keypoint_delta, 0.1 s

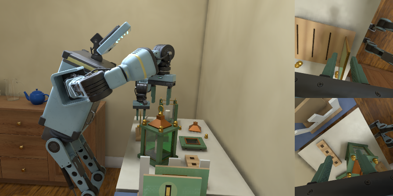R 69 233 913, 0 100 0, -92 1 39, 56. L -22 480 1380, 0 100 -1, -100 0 -7, 32. Base. Camera 622, 1 24 97, 100 -5 0

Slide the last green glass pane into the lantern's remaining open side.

R500500500 L500500500530501502469500498 B500500500
